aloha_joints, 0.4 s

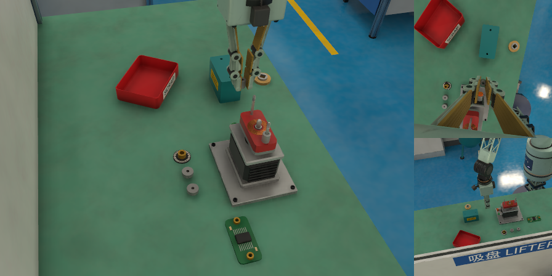R joints -28 42 105 1 34 -139, 701 353 137, -2 0 -100, -25 -97 1, 15. Torso joints 166. Base. Camera 102 818 732, 58 -36 -73, -50 -87 3
[-0.481, 0.738, 1.827, 0.017, 0.595, -2.419, 0.08, 0.166, 0.000, 0.000, 0.000]

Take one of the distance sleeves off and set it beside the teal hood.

[-0.468, 0.851, 1.832, 0.000, 0.461, -2.419, 0.05, 0.166, 0.000, 0.000, 0.000]
